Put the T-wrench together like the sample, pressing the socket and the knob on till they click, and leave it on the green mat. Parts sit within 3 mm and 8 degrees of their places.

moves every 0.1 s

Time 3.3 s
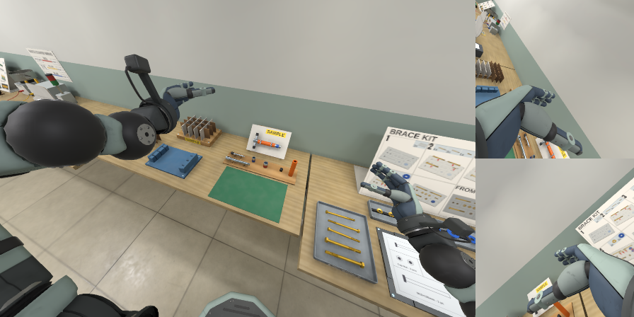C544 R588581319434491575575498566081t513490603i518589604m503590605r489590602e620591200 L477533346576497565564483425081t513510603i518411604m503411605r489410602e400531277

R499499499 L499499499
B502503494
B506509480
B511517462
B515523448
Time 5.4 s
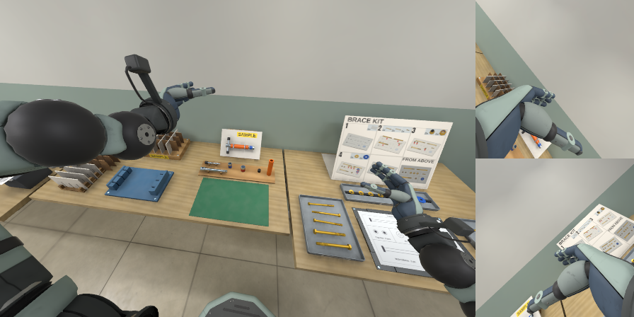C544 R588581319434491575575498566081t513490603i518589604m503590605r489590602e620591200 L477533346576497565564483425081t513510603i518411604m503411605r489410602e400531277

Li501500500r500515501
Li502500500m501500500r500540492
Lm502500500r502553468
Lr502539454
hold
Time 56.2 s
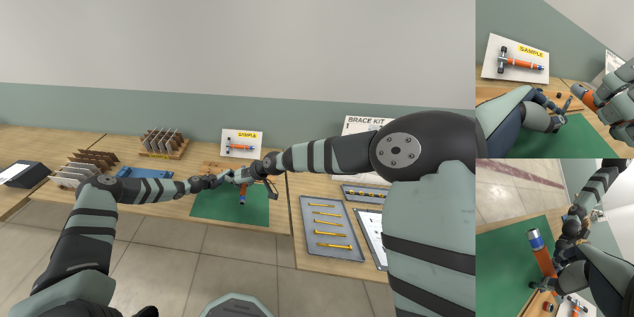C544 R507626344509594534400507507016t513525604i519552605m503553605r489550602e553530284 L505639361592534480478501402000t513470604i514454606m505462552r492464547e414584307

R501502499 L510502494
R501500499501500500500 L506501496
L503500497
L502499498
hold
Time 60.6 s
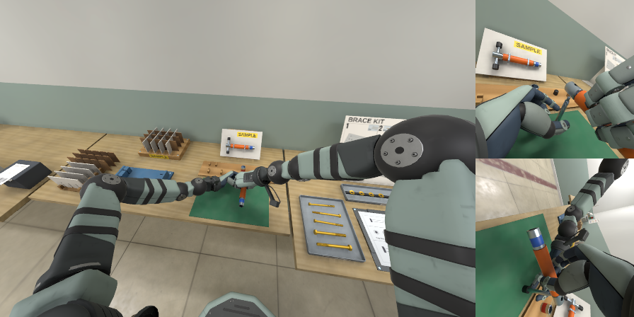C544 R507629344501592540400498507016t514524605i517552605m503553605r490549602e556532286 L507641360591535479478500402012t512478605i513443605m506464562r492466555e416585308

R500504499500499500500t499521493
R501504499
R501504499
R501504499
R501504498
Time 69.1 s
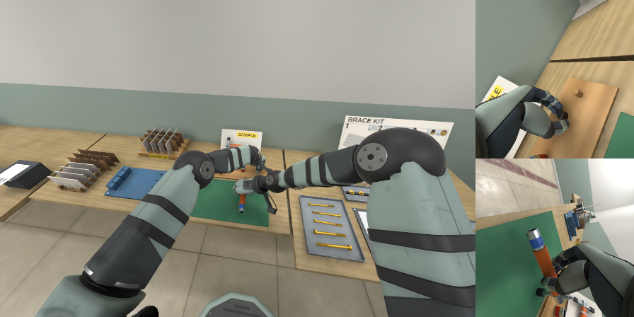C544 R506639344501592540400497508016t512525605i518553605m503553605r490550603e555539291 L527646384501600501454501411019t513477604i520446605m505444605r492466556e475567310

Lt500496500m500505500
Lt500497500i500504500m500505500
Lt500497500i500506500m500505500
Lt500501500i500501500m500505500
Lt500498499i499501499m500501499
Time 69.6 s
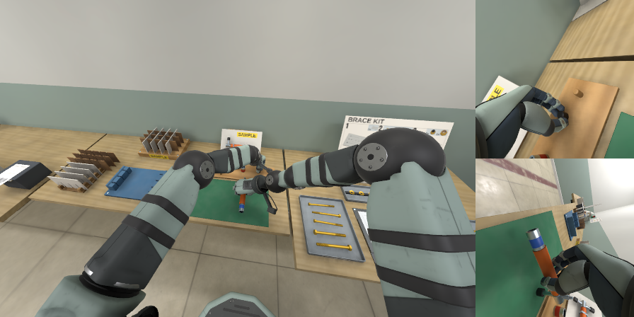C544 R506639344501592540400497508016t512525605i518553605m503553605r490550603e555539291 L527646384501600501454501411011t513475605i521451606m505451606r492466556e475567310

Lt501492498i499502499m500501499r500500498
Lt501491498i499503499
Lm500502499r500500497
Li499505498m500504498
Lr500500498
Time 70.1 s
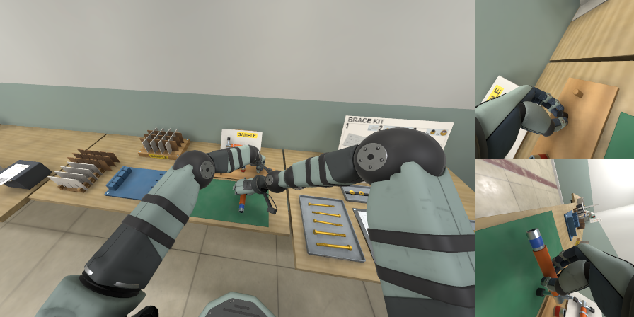C544 R506639344501592540400497508016t512525605i518553605m503553605r490550603e555539291 L527646384501600501454501411009t513473604i520451606m506451605r492466553e475567310

Lr500500498
Lt500493498i500504499m499503499r500500498
hold
Rm500495498r501497499 L499497498r500500498
L499493498
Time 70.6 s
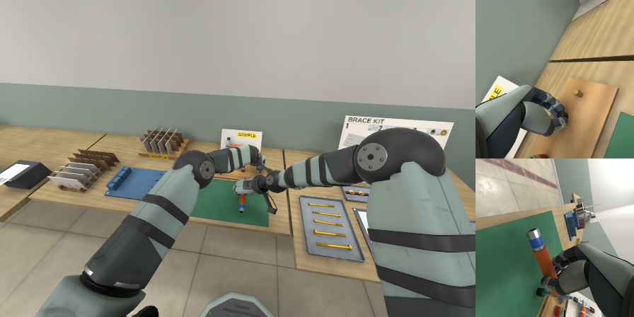C544 R506639344501592540400497508016t512525605i518553605m503553605r490550603e555539291 L527645384501600501454501411009t512473604i521451605m505451605r492466550e475567310

L499487498
L499483498500501500500r500499499
L497481496500504500500
L496483494500508500500
L494485493500512500500
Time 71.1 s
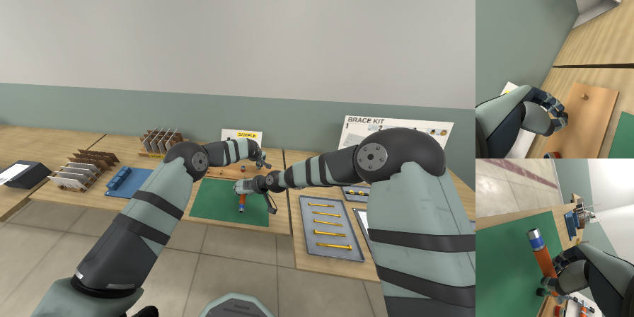C544 R506639344501592540400497508016t512525605i518553605m502553605r490550602e555539291 L526637383501600501448501415009t512473604i521451605m505451605r492465549e472559310

L493487492500516500500
L493488490500518500500
L492489490499518500500
L493489490499518500500
L493489490500518500500
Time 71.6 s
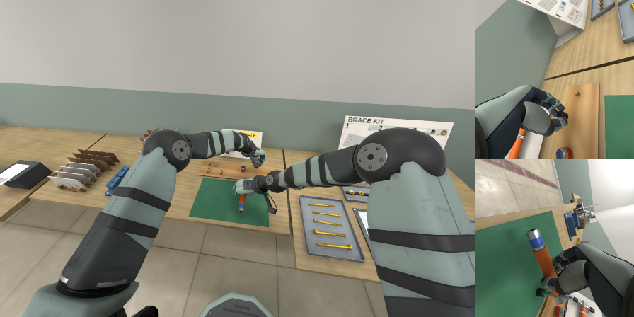C544 R506639344501592540400497508016t512525605i518553605m502553605r490550602e555540291 L522631379500600501423501436009t512473604i521451605m505451605r492465549e464553311

L493489490500518500500
L493489490500518500500
L493489490500518500500
L493488491500517500500
L493489491500517500500
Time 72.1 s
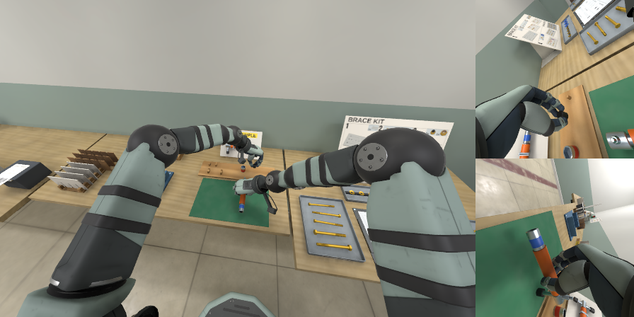C544 R506639344501592540400497508016t512525605i518553605m502553605r490550602e556540291 L519625374500600501406501465009t512473604i521451605m505451605r492465549e458551311

Rt501521492r500498499 L493489490500518500500
L493490490499518500500
L493491489499518500500
L492493489500518500500
L492495488500518500500
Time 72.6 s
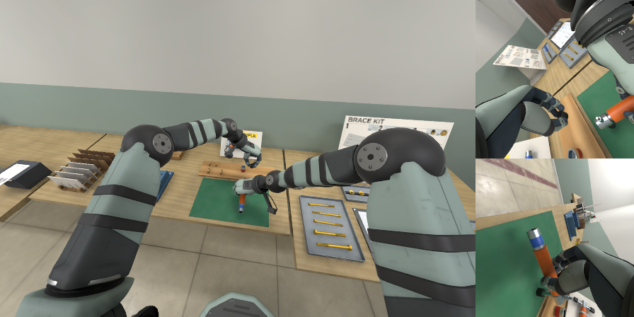C544 R506639344501592540400497508016t513525605i518553605m502553605r490550602e555539291 L515621370501600501400501496009t512473604i521451605m505451605r492465549e455551311

L491497487500517500500
L491499487500517501500
L491500486500518501500
L490502485500518500500
L490503486500517500500
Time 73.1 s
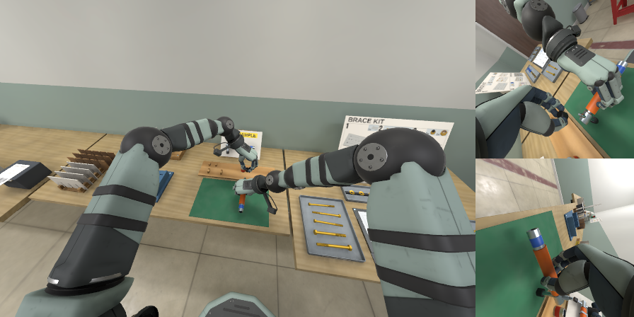C544 R506639344501592540400497508016t513525605i518553605m502553605r490550602e555539291 L509621363500600501405500532009t512473604i521451605m505451605r492465549e453553312

L491503487500516500500
L494504491500511500500
L497504495500505500500
L499503497
Lt502493498i498505498r500499499
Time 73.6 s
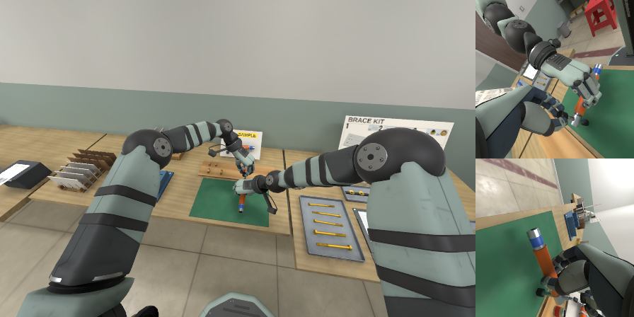C544 R506639344501592540400497508016t513525605i518553605m502553605r490550602e556539291 L507623359500600501412500548009t512473604i521451605m505451605r492465549e453555313

hold
Rm501494497
hold
hold
L501499498
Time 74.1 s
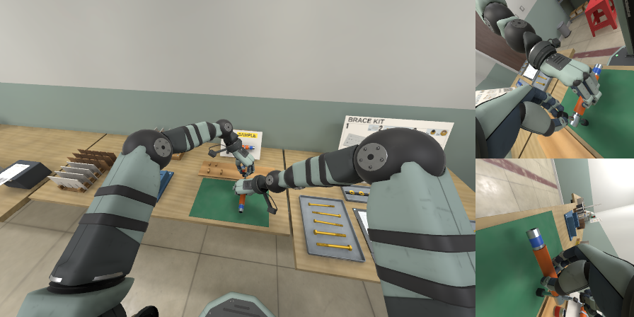C544 R506639344501592540400497508016t513525605i518553605m503553605r490550602e556539291 L507623359500600501412500548009t513473604i520451605m505451605r492464548e453555313

hold
hold
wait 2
L501500498
L501502498t500493498i499504499
L501503498500500501500
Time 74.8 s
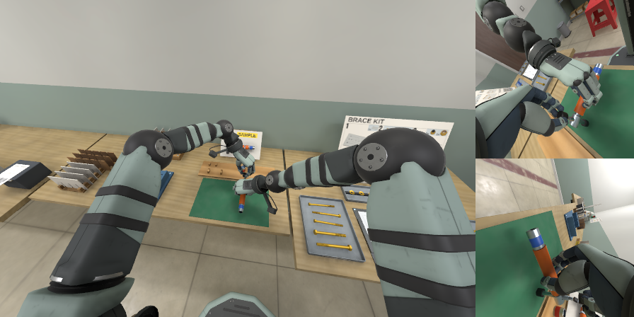C544 R506639344501592540400497508016t513525605i518553605m503553605r490550602e556539291 L507624359500600501412499548009t513473604i519451605m505451605r492464548e453555313

L502503498
L502504498
L501504498501500500500
L501503499
L501502499
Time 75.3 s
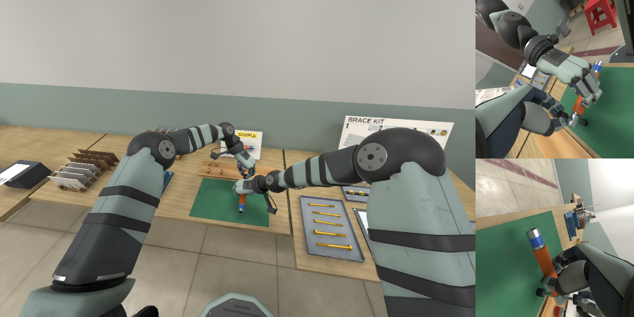C544 R506639344501592540400497508016t513525605i518553605m503553605r490550602e556539291 L508626359499600502412499548009t513473604i519451606m505451605r492464548e455556313

hold
L499500499
hold
L499500498
L500500497
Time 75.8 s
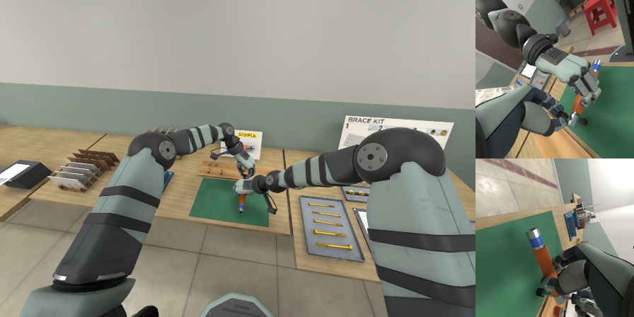C544 R506639344501592540400497508016t513525605i518553605m503553605r490550602e556539291 L508627359499600502412499548009t513473604i519451606m505451605r492464548e455557313

hold
L501499497
hold
L501499499
hold
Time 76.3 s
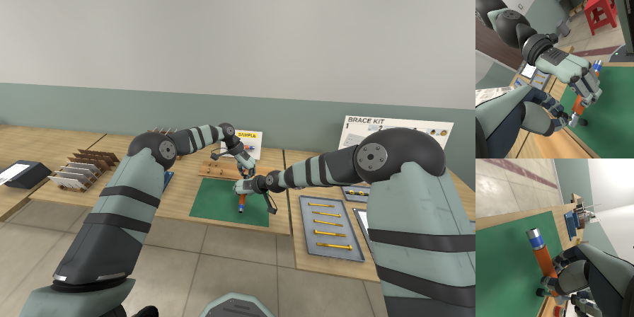C544 R506639344501592540400497508016t513525605i518553605m503553605r490550602e556539291 L508627359499600502412499548009t513473604i519451606m505451605r492464548e455556313

L500500499
hold
L499500498
L499501498
L500501498t499493498m501502499
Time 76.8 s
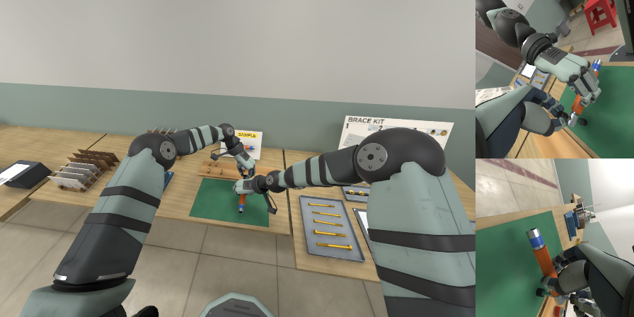C544 R506639344501592540400497508016t513525605i518553605m503553605r490550602e556539291 L508628359499600502412499548009t513473604i519451606m505451605r492464548e455557313

hold
L500500498
hold
hold
Lt501495499i500503499
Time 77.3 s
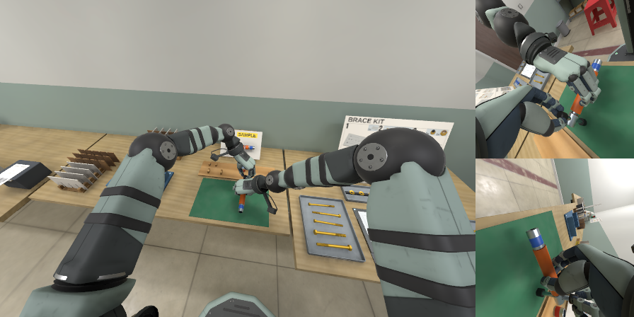C544 R506639344501592540400497508016t513525605i518553605m503553605r490550602e556539291 L508628359499600502412499548009t511473604i519451606m506450605r492464548e455557313

Lt500498500i500501500m500501500
Lt500501500i500499500m500499500
hold
Lt500501500i500499500m500499500
Li500499500m500499500
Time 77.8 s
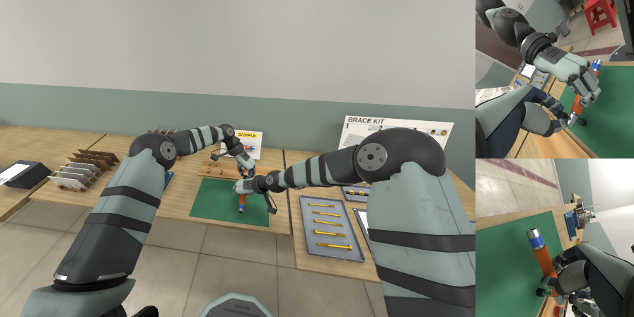C544 R506639344501592540400497508016t513525605i518553605m503553605r490550602e556539291 L508628359499600502412499548013t511475604i520450606m506449605r492464548e455557313

Lt500503500i499497500m500496500
Lt501506500i500492500m500493500r500501502
Rt499521492m501495498r500499500 Lt501505500i500493500r500501504
Lt501502500r500502505
Lt501500500m499499500r500501505
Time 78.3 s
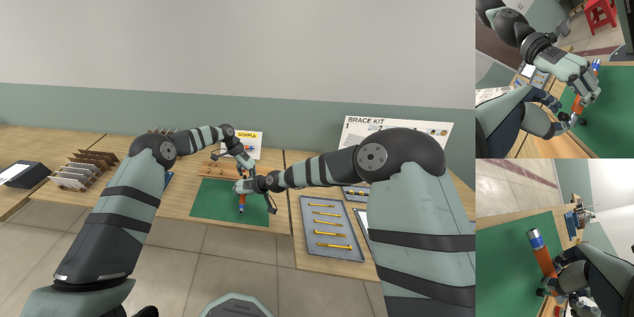C544 R506639344501592540400497508016t513525604i518553605m503554605r490551602e556539291 L508628359499600502412499548025t512480604i519443606m506442606r492466551e455557313

hold
Lr500500502
L500497498
L500495498r500500501
L500491498
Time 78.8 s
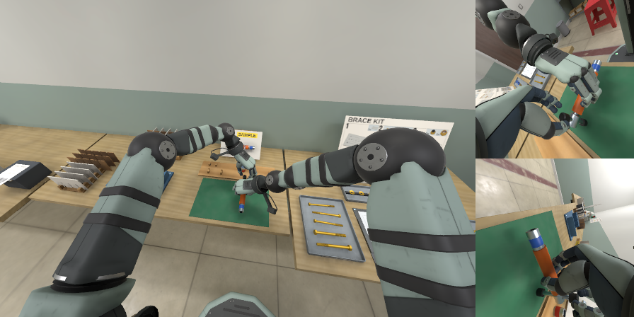C544 R506639344501592540400497508016t513525604i518553605m503554605r490551603e555539291 L508627359499600502412499548024t512479604i519442606m505442606r492466555e455556313

L500488498
L500486499
L500487499
L500490498
Rm500494498r500497499 L500494498
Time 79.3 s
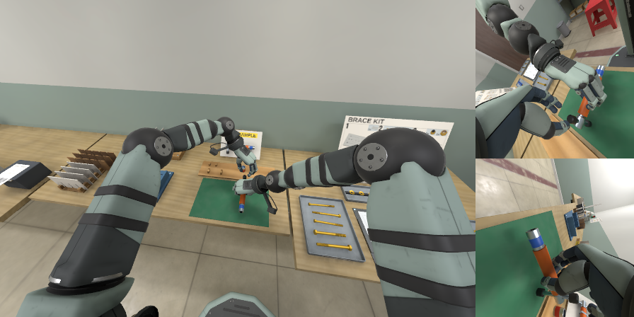C544 R506639344501592540400497508016t513525604i518553605m503554605r490551603e556539291 L508621359499600502412499548024t512479604i519442606m505442606r492466555e454553312

hold
L500498499
hold
L500499498
hold
Lt513495500i501490500m500496501r500500501
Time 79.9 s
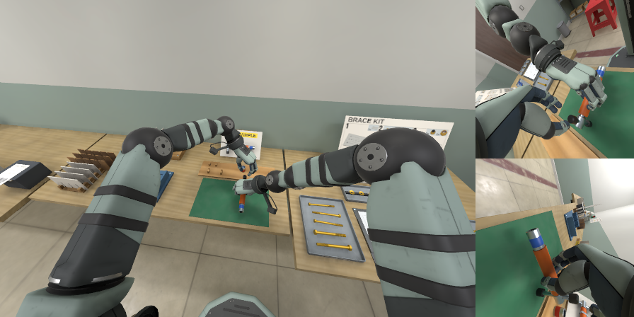C544 R506639344501592540400497508016t513525604i518553605m503554605r490551602e556539291 L508620359499600502412499548025t513479604i519442606m505442606r492466555e454553312

Lt534479493i503468497m500478503r500501513
Lt542463480i503451487m500452497r497479540
Lt531451467i502453479m499442485r494436540
Lt502449462i500471482m498454479r494417516
Lt490466473i499487489m499478486r497434490
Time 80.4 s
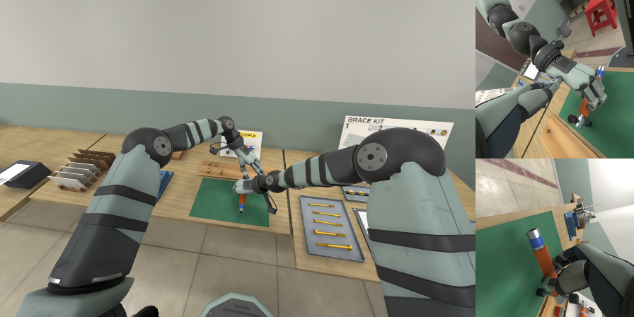C544 R506639344501592540400497508016t513525604i518553605m503554605r490551602e556539291 L508620359499600502412499548027t558422567i522385587m504378593r486398598e454553312

Lt490485489i500494494m499491492r499471484
Lt495499501i497505505m500503502r500492493
Lt498511509i492531520m499537516r500514509
Lt491523511i493559523m500576503r503558511
Lt482534508i496568512m501579471r506580483
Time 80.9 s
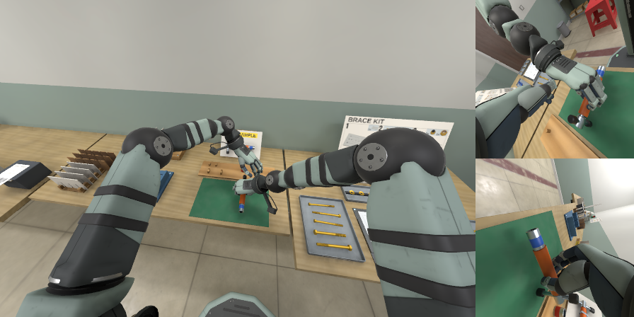C544 R506639344501592540400497508016t513525604i518553605m503554605r490551602e555539291 L508620359499600502412499548000t543428573i515423607m503432603r487421601e454553312

Lt474537497i499545502m502551461r506564461
Rt501520492 Lt479528495r504527459
Lt486517497i500505499
Lt496506498i500503499m500501495
Lt497503498i500504499m500500496r500500497
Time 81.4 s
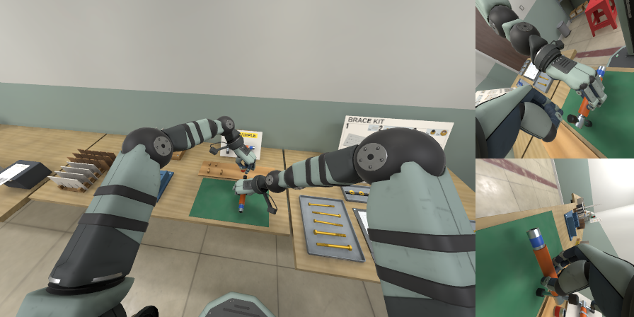C544 R506639344501592540400497508016t513525604i518553605m503553605r490550602e556539291 L508620359499600502412499548000t520461569i514457605m505464565r492466557e454553312

L500500498500499500500i500504499
L500501498500498500500i500504499
L499503499500496500500i500502500m500500499
L499506500499492499500
L499508500499490499500
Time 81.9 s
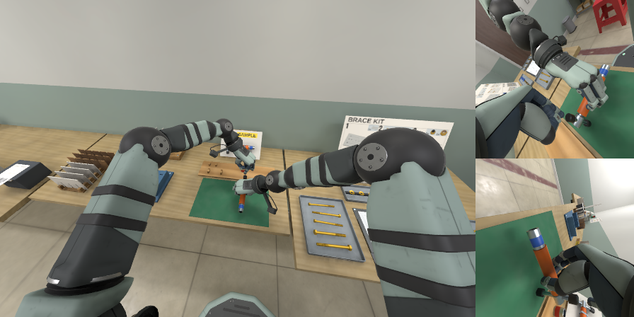C544 R506639344501592540400497508016t513525604i518553605m503553605r490550602e555539291 L508623360500600501408500539000t518463567i515461604m505464562r492466555e453553312

L499508500500492499500
L500507499500495500500
L500506498
L501506498
L501506498
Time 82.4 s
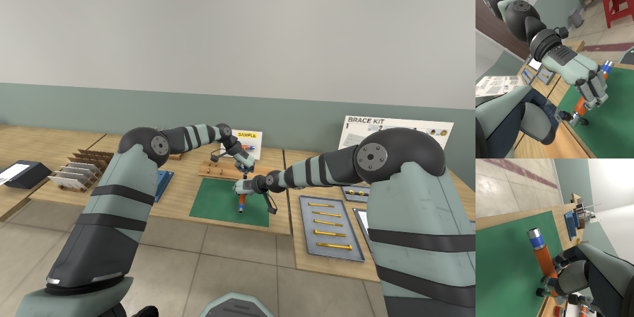C544 R506639344501592540400497508016t513525604i518553605m503553605r490550602e556540291 L508626360500600500406500534000t517463567i515462604m505464562r492466555e452553312

L500507498
L499509499i500498501
L499510499i499496501
L498511499i499495502
L498511499i499494502
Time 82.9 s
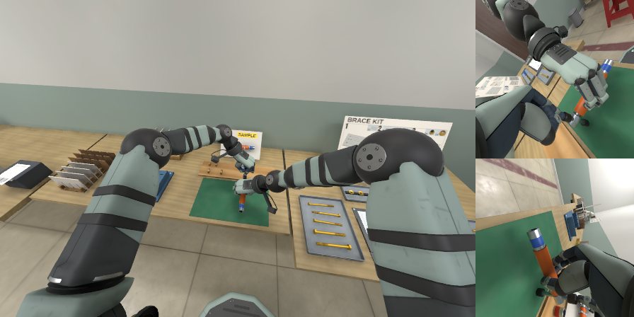C544 R506639345501592540400497508016t513525604i518553605m503554605r490550602e556540292 L508627361501600501406500534000t517463568i515464603m505464562r492466555e453554314

Li499493503
Li499492503
L498508499i498491503
L498503499i498492503
L498496499i498491503
